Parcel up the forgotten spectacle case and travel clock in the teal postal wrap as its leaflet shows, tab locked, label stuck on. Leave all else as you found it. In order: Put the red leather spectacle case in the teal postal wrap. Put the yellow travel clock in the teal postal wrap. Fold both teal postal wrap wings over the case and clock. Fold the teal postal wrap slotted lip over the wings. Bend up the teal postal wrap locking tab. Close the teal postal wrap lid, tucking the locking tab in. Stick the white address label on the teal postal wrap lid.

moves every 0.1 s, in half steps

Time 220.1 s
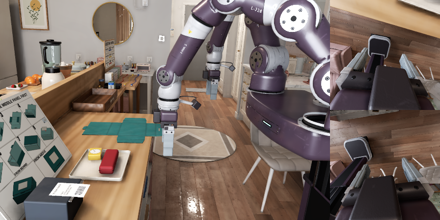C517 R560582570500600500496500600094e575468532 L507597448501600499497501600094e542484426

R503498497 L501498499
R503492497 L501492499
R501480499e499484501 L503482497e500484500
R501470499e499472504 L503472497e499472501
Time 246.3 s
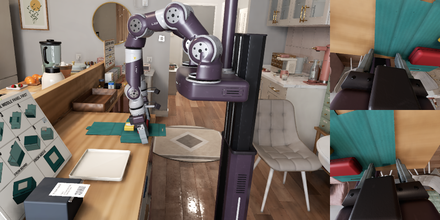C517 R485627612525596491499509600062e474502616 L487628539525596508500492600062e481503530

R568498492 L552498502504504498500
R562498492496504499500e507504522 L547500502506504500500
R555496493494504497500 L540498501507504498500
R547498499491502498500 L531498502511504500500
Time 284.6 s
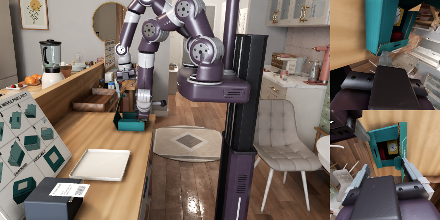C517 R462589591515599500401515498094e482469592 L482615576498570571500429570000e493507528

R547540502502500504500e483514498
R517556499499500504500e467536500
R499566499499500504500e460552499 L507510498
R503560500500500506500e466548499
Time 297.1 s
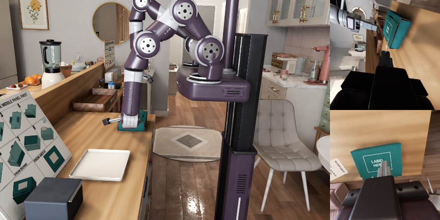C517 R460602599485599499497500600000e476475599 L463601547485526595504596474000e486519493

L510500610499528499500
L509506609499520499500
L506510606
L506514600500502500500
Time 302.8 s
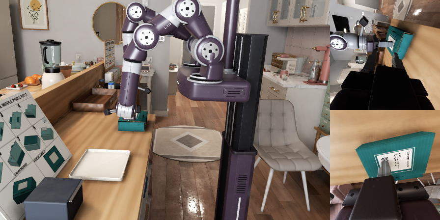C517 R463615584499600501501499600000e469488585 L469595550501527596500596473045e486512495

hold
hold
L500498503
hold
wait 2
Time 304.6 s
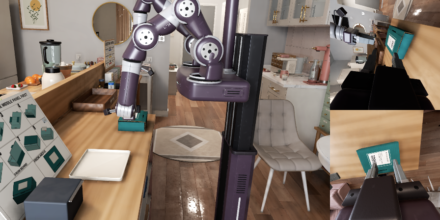C517 R460591598484599500501500600045e484466598 L468595551501527596500596473045e486512495

hold
hold
R501498499
hold
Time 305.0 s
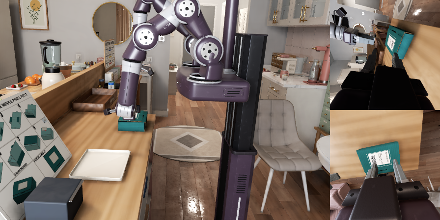C517 R460591598484599500501500600045e484466598 L468595551501527596500596473045e486512495

hold
hold
hold
hold
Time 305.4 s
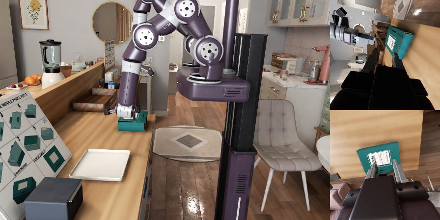C517 R460591598484599500501500600045e484466598 L468595551501527596500596473045e486512495

done
